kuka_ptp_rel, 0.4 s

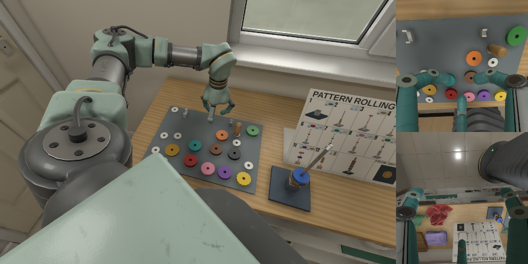R joints -13 128 21 106 -85 102 84, 385 -400 465, 0 0 -100, 0 100 0, 142, tips 0 -82 147, 71 41 147, -71 41 147. L joints 73 64 -86 101 -129 96 -22, 457 387 145, 0 0 -100, 86 -51 0, 43, tips 0 30 133, 26 -15 132, -26 -15 132. Torso joints 446. Base. Head 48 52. Camera 75 56 694, 40 45 -79, 74 -67 0

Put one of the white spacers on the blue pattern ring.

R: PTP_REL {A1 -0.06, A2 0.02, A3 0.02, A4 -0.05, A5 0.01, A6 -0.01, A7 -0.02}
L: PTP_REL {A1 -4.27, A2 4.90, A3 0.46, A4 -11.49, A5 5.66, A6 -7.66, A7 -13.20}
L: GRIP(43.7)
